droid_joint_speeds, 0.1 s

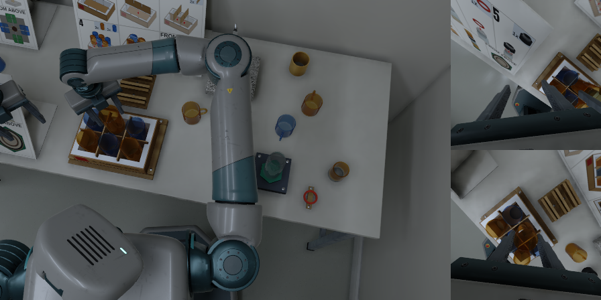R joints 103 6 -92 101 102 -87 64, 502 84 140, 0 0 -100, 50 -86 0, 57. L joints 125 58 -111 127 -70 87 -85, 458 297 187, 0 0 -100, 51 -86 0, 83. Torso joints 602. Base. Camera 35 -215 1150, 32 -3 -95, -5 -100 1

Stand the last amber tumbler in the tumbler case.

[-0.15, 0.02, -0.11, 0.05, -0.17, 0.10, 0.03, 0.63, 0.00, 0.00, 0.00, 0.00, 0.00, 0.00, 0.00, 0.36, 0.000, 0.000, 0.000, 0.00]
